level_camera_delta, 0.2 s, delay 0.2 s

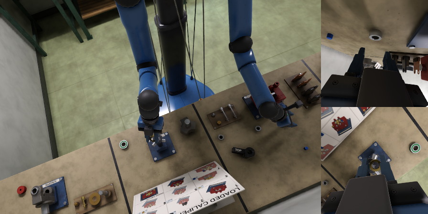R -131 875 242, -6 93 -37, -99 0 17, 27. L 515 1015 354, 71 71 4, -5 0 100, 45. Base. Camera 1071, -10 91 40, 99 11 0

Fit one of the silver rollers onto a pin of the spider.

R516509505500499500473 L499500500500500500500 B500500500
